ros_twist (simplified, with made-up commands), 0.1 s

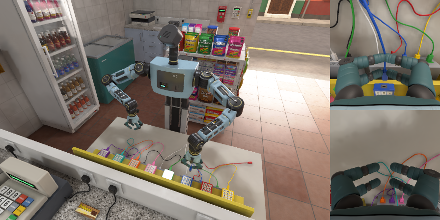R 312 -213 95, 0 -1 -100, -2 100 -1, 18, tips 19 -17 109, 19 17 109, -19 17 109, -19 -17 109. L 497 273 113, -2 -1 -100, 1 100 -1, 0, tips 19 4 106, 19 -5 106, -19 -11 107, -19 10 107. Base. Camera 1144 341 1013, -75 -27 -61, -35 94 0

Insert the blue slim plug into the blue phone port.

right_twist: {linear: {x: 0.000, y: 0.000, z: 0.000}, angular: {x: 0.00, y: 0.00, z: 0.00}}
right_gripper: {position: 0.018}
right_thumb: {thumb_x: 0.000, thumb_y: 0.000, thumb_z: 0.000}
right_index: {index_x: 0.000, index_y: 0.000, index_z: 0.000}
right_middle: {middle_x: 0.000, middle_y: 0.000, middle_z: 0.000}
right_ring: {ring_x: 0.000, ring_y: 0.000, ring_z: 0.000}
left_twist: {linear: {x: 0.025, y: -0.005, z: -0.007}, angular: {x: 0.00, y: 0.00, z: 0.00}}
left_gripper: {position: 0.000}
left_thumb: {thumb_x: 0.000, thumb_y: 0.000, thumb_z: 0.000}
left_index: {index_x: 0.000, index_y: 0.000, index_z: 0.000}
left_middle: {middle_x: 0.000, middle_y: 0.000, middle_z: 0.000}
left_ring: {ring_x: 0.000, ring_y: 0.000, ring_z: 0.000}
cmd_vel: {linear: {x: 0.000, y: 0.000}, angular: {z: 0.00}}
